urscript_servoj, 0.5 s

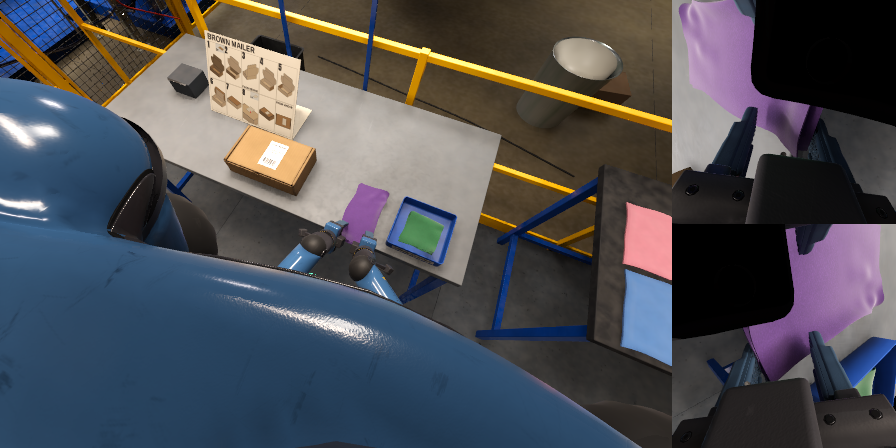R joints -52 -4 80 -34 -49 -24, 414 58 13, 64 12 -76, 77 1 64, 50. L joints -10 -22 95 1 -33 -84, 414 155 11, 64 -12 -76, -76 1 -64, 54. Torso joints 774. Base. Camera 83 24 896, 36 17 -92, 42 -91 0
servoj([-0.9098, -0.0682, 1.4009, -0.6019, -0.8594, -0.4228]) # right
rq_move(119) # right
servoj([-0.1722, -0.3759, 1.6538, 0.0187, -0.5695, -1.4615]) # left
rq_move(110) # left
set_torso([0.774])
set_base([0.000, 0.000, 0.0000])

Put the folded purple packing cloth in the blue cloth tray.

servoj([-0.9281, -0.0887, 1.4551, -0.5925, -0.8976, -0.4291]) # right
rq_move(176) # right
servoj([-0.1776, -0.4089, 1.7201, 0.0116, -0.6046, -1.4514]) # left
rq_move(177) # left
